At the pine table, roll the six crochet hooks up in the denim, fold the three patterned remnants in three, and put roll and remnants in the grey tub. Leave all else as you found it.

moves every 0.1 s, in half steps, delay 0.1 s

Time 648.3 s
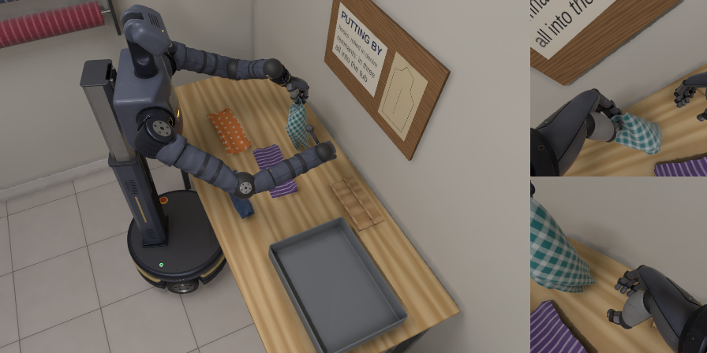C552 R551822529465587534580509559040t515519624i521574625m504574625r487575622l473577609e480789461 L535787566506600494411503455000t513454621i519443626m503445624r488450622l472447609e469782613

R477468466492508490500 L503474497e512474502
R476470464494508490500 L503476497e512474502
R477474462495508493500 L500478496e510474504
R479476461496506495500 L500480496500498500500e510474504
R477476462493506494500 L501480497e510474502
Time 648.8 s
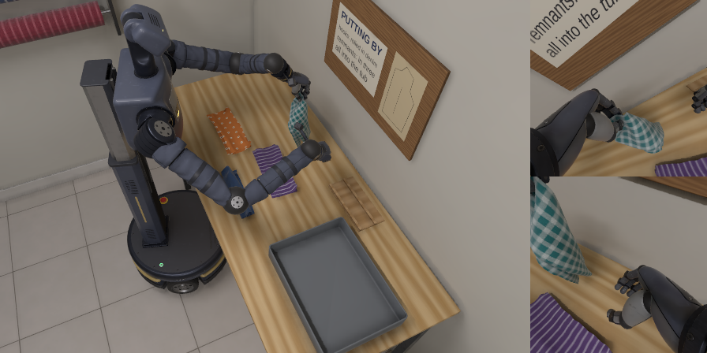C552 R546815520474591531585506552040t515519624i521574625m504574625r487575622l473577609e475790449 L535781565506600494411503455000t513454621i519443626m503445624r488450622l472447609e472777614

R475476461493506494500 L501478497e509474501
R475476461496506495500 L501480497499498503500e509474501
R474478459496506495500 L501480497e509474501
R474478459495506493500 L500480496500498500500e507476501
R474476459495504493500 L500480496e506478500
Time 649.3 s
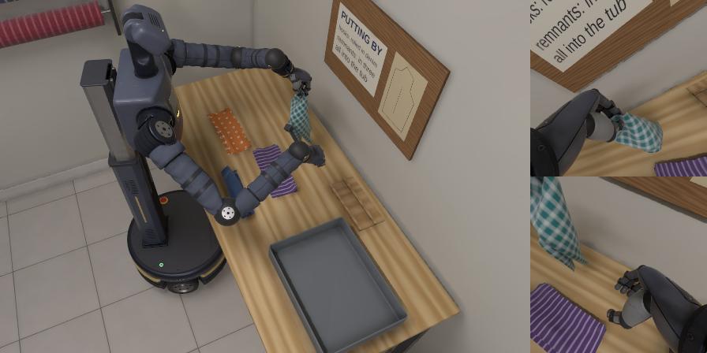C552 R540809509482594528588504547040t515519624i521574625m504574625r487575622l473577609e469789438 L535775564505600494412502453000t513454621i519443626m503445624r488450622l472447609e474770614

R474478459494504496500 L500480496500498500500e506476500
R472480460494506496500 L500482496e505476502
R471482458495506493500 L501482497e505476502
R471480458495506493500 L501484497500498500500e505476502
R471482458494506496500 L498482496e505472502
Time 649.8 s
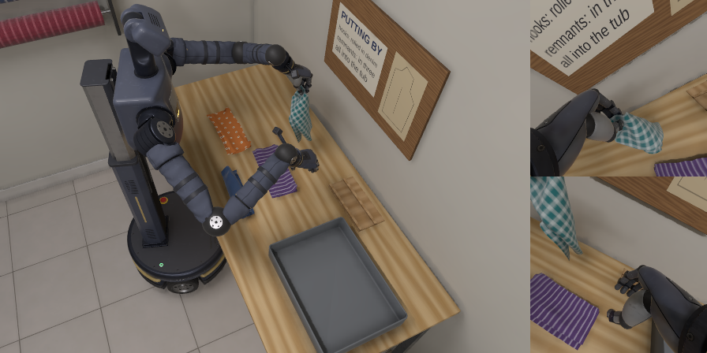C552 R532803498489596524591500542040t515519624i521574625m504574625r487575622l473577609e461786426 L536771563505600494412502452000t513454621i519443626m503445624r488450622l472447609e476763615

R471482456494506496500 L498484496498498501500e503476503
R469484457495506493500 L499486498e503476503
R468484455495506493500 L499486498500498500500e503480501
R466486456496506495500 L498486496500498500500e504478498
R466488456496506495500 L498488494e503478501
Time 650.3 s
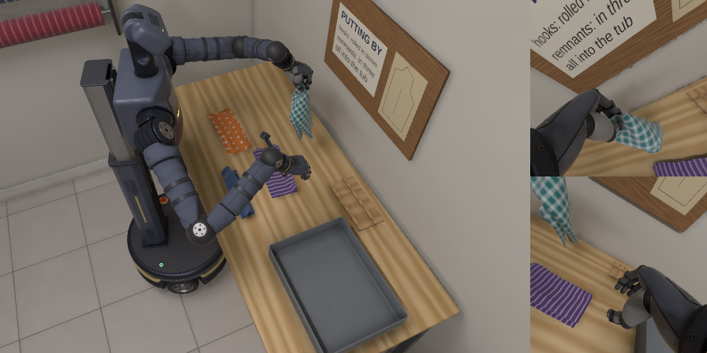C552 R523798484496598519593497536040t515519624i521574625m504574625r487575622l473577609e449779412 L535766562505600494413501450000t513454621i519443626m503445624r488450622l472447609e477756615

R465490454493506494500 L499488498500498500500e503478501
R465490454493506494500 L497490499e501484502
R465492452495506493500 L497490497499498503500e501480502
R465492452496506495500 L497492497e501480502
R465494454496506495500 L497492497500498500500e500486500
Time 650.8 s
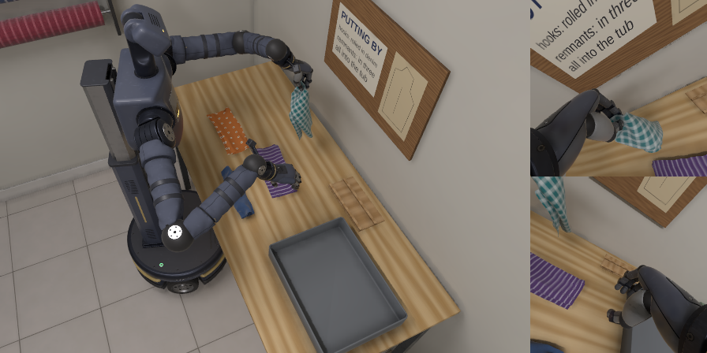C552 R514796471503599514595493530040t515519624i521574625m504574625r487575622l473577609e433763401 L535764561504600493414500449000t513454621i519443626m503445624r488450622l472447609e477750616

R467496457496506495500 L497496497e501486502
R471498467496504495500 L497498499e499486503
R477498475497504497500 L498498501e500486504
R486496482
hold
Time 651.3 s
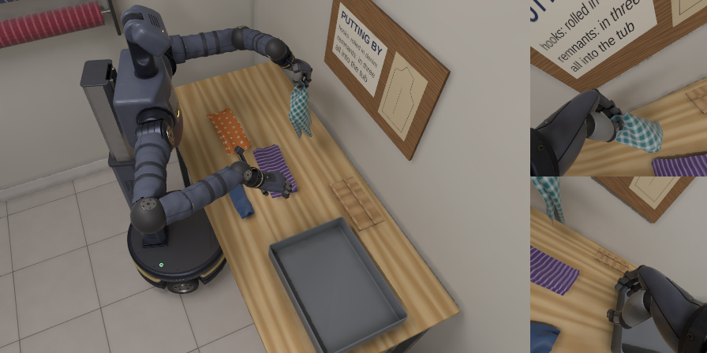C552 R508796463507599511596490527040t515519624i521574625m504574625r487575622l473577609e423733398 L534763561504600494414500448000t513454621i519443626m503445624r488450622l472447609e477747617

R500500496 L499498498500498500500
hold
L500500500
hold
hold
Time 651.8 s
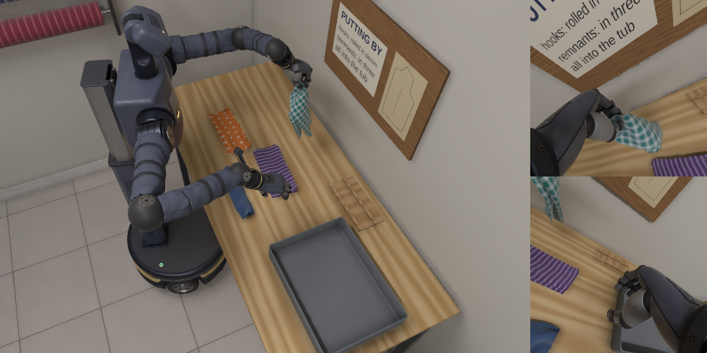C552 R507796462507599511596490527040t515519624i521574625m504574625r487575622l473577609e422730399 L534763560504600494415500448000t513454621i519443626m503445624r488450622l472447609e477747617

hold
hold
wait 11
B500500495
B500500488
B500500479
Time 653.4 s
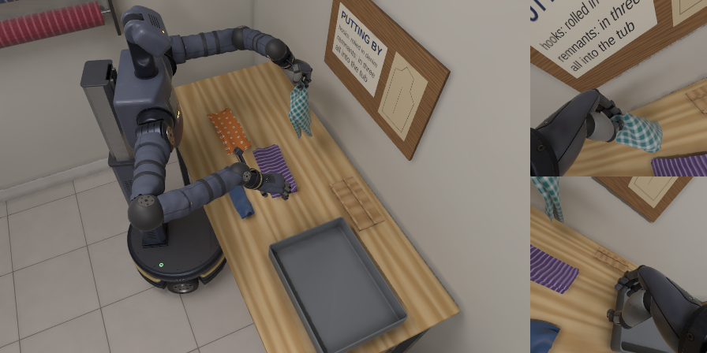C552 R507796462507599511596490526040t515519624i521574625m504574625r487575622l473577609e422730398 L534763560504600494415500448000t513454621i519443626m503445624r488450622l472447609e477747616

B500500472
R498500496 B500500464
L499500498 B500500458
L499500498 B500500451
B500500445
